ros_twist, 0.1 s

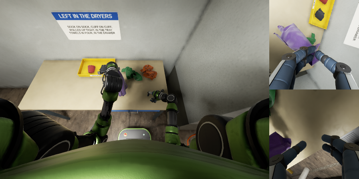R 444 -146 964, 22 36 -91, -64 -65 -41, 34, tips 0 -26 145, 12 25 147, -12 25 147. L 520 140 1276, 60 12 -79, 77 15 61, 0, tips 0 10 147, 12 -4 147, -12 -7 148. Base. Head 0 63. Camera 95 0 1814, 45 0 -89, 0 -100 0

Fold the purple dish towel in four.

right_twist: {linear: {x: 0.002, y: 0.056, z: -0.047}, angular: {x: -0.13, y: 0.16, z: -0.04}}
right_gripper: {position: 0.034}
right_thumb: {thumb_x: 0.000, thumb_y: 0.000, thumb_z: 0.000}
right_index: {index_x: 0.000, index_y: 0.000, index_z: 0.000}
right_middle: {middle_x: 0.000, middle_y: 0.000, middle_z: 0.000}
left_twist: {linear: {x: -0.068, y: 0.010, z: -0.076}, angular: {x: -0.01, y: 0.07, z: 0.07}}
left_gripper: {position: 0.000}
left_thumb: {thumb_x: 0.000, thumb_y: 0.000, thumb_z: 0.000}
left_index: {index_x: 0.000, index_y: 0.000, index_z: 0.000}
left_middle: {middle_x: 0.000, middle_y: 0.000, middle_z: 0.000}
cmd_vel: {linear: {x: 0.000, y: 0.000}, angular: {z: 0.00}}
head: {pan: 0.00, tilt: 0.00}
